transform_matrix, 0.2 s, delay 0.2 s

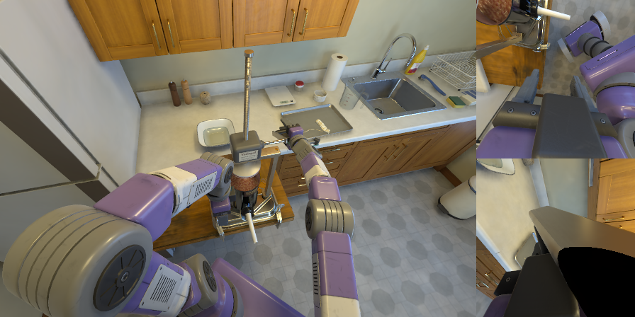R 728 240 336, 68 72 -17, 12 12 99, 32. L 247 237 345, -1 -1 -100, -71 -71 1, 64. Camera 39 44 966, 52 33 -78, 53 -85 0
right matrix: -0.727 0.125 0.675 0.728 0.686 0.116 0.718 0.240 0.011 0.985 -0.170 0.336; gripper: 0.032
left matrix: 0.708 -0.706 -0.007 0.247 -0.706 -0.708 -0.007 0.237 0.000 0.010 -1.000 0.345; gripper: 0.064

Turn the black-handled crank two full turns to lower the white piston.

right matrix: -0.728 0.127 0.674 0.727 0.686 0.120 0.718 0.238 0.010 0.985 -0.174 0.446; gripper: 0.024
left matrix: 0.708 -0.706 -0.004 0.244 -0.706 -0.708 -0.006 0.235 0.001 0.007 -1.000 0.346
